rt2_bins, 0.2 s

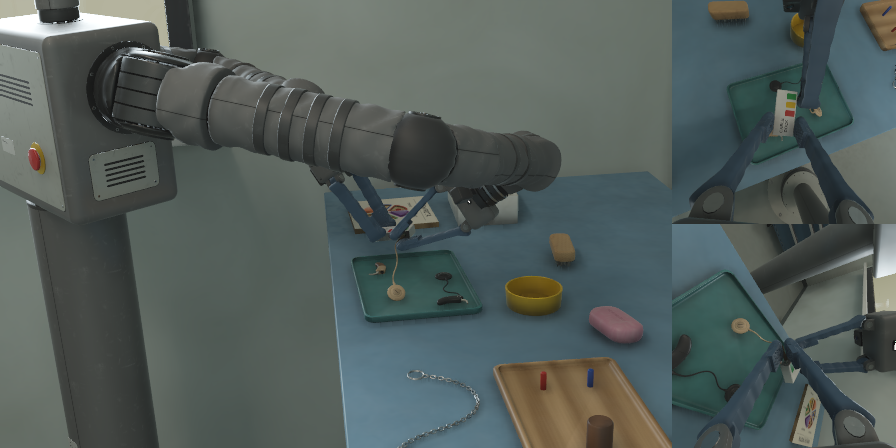R 422 -309 93, -47 69 -56, -19 53 82, 4. L 430 -249 96, 24 -51 -82, -90 -43 0, 31. Camera -565 -1353 640, 59 73 -34, 76 -65 -6

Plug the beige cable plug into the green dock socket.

0 129 128 128 128 131 134 253 128 128 128 128 128 128 255
